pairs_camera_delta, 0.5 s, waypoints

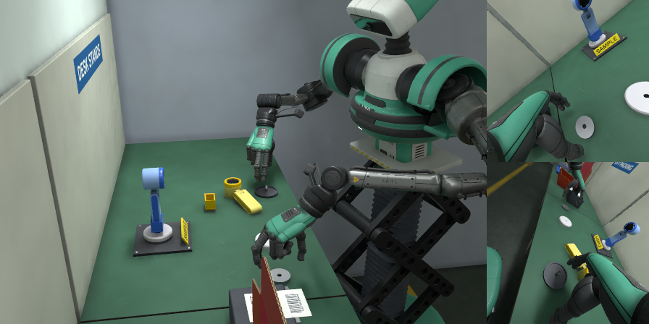R 69 26 1451, 1 92 40, -29 39 -88, 96, tips 15 -10 124, 24 104 125, 6 104 125, -10 40 66, -22 39 59. L 82 213 1017, 0 91 40, 98 -8 18, 77, tips 15 -1 124, 23 -93 125, 6 -93 125, -10 -40 66, -21 -39 60. Base. Camera 666, -1 -92 -40

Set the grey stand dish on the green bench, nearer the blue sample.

R: position x=-6 y=+15 z=-33 rotation rx=-0.1 ry=+2.8 rz=+1.5 thumb thumb_x=+0 thumb_y=+0 thumb_z=+0 index index_x=+0 index_y=+0 index_z=+0 ring ring_x=+0 ring_y=+0 ring_z=+0 little little_x=+0 little_y=+0 little_z=+0 | L: rotation rx=+0.1 ry=+0.0 rz=+0.0 grip=-1 thumb thumb_x=+0 thumb_y=+0 thumb_z=+0 middle middle_x=+0 middle_y=+0 middle_z=+0 little little_x=+0 little_y=+0 little_z=+0 | base forward=+0 left=+0 turn_left=+0.0
